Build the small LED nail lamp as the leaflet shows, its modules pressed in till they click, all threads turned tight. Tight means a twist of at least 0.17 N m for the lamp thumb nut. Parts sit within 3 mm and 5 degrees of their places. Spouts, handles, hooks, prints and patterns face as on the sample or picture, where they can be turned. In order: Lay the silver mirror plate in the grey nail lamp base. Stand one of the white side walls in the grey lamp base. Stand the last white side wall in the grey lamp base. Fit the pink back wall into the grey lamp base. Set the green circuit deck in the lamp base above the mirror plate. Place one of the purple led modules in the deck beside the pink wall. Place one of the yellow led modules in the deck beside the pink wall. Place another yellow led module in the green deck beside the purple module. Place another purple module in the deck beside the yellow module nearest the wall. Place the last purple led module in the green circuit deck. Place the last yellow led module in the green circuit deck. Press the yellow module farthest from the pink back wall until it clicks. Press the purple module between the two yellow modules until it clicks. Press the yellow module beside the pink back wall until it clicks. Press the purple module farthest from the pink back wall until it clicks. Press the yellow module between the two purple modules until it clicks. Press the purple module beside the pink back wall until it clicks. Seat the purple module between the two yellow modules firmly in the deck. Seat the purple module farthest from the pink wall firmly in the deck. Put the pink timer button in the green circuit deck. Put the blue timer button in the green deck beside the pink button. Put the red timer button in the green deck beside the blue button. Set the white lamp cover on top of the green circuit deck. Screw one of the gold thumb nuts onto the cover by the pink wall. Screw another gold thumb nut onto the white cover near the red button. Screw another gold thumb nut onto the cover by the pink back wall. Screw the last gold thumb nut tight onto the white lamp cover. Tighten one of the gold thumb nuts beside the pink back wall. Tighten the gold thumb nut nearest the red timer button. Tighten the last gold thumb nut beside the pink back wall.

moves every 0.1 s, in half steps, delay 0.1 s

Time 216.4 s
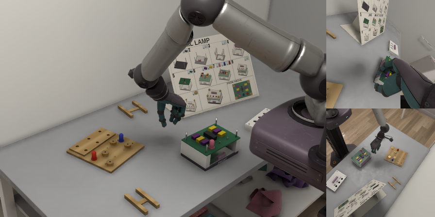C529 R509689565500600499575500566024t515527624i524566625m506566626r490540566l478540559e526570499

R366526545500478502500
R370536545500480502500
R376544541500480502500
R395554535500484502500
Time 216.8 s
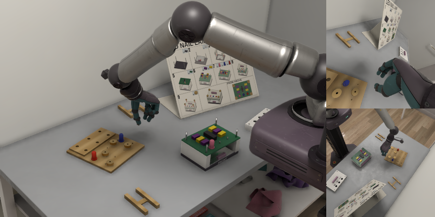C529 R487693573500600500567500575024t515527624i524566625m506566626r490540566l478540559e521584505

R418562529500486502500
R447560519
R469552510500494502500
R487532505
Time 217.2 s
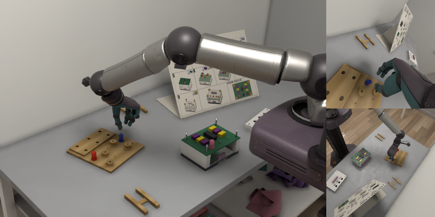C529 R473701578500600500561500579024t515527624i524566625m506566626r490540566l478540559e519602512

hold
R502504500
hold
hold
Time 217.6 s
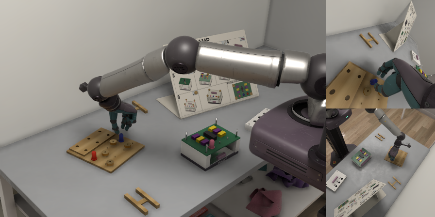C529 R470706579500600500559500580024t515527624i524566625m506566626r490540566l478540559e519607513

R502498500
R502500500
R502512500
R502524500
R504532499
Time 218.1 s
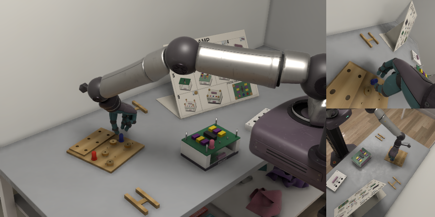C529 R470707579499600500559500580024t515527624i524566625m506566626r490540566l478540559e519607513

R504530499
R504520499
hold
hold
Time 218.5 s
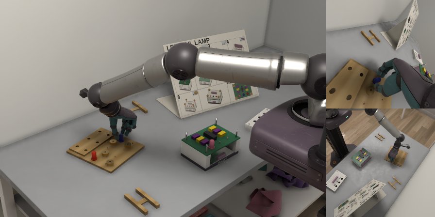C529 R470712579500600500559500580024t515527624i524566625m506566626r490540566l478540559e519612514

Rt500506500i500495500m500494500
hold
Ri500495500m500494500
Rt500505500i500495500m500494500
